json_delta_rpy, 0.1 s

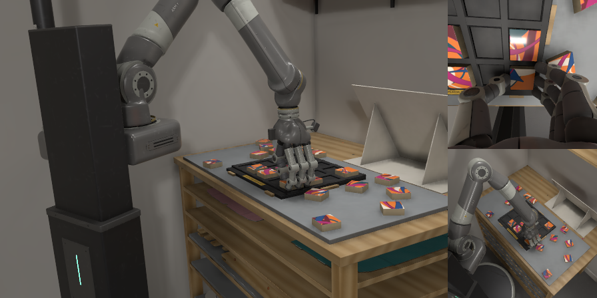R 366 -297 52, -2 -3 -100, -44 -90 4, 47, tips 0 -36 176, 30 33 178, 0 34 178, -30 33 178. Base. Camera -777 -997 482, 75 62 -24, 62 -78 -6

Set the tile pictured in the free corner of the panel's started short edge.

{"arm": {"grip": 0.33, "thumb": {"thumb_x": 0.0, "thumb_y": -2.3, "thumb_z": 0.2}, "index": {"index_x": 0.0, "index_y": 2.1, "index_z": 0.1}, "middle": {"middle_x": 0.0, "middle_y": 1.8, "middle_z": -0.3}, "ring": {"ring_x": 0.0, "ring_y": 2.0, "ring_z": 0.0}}}
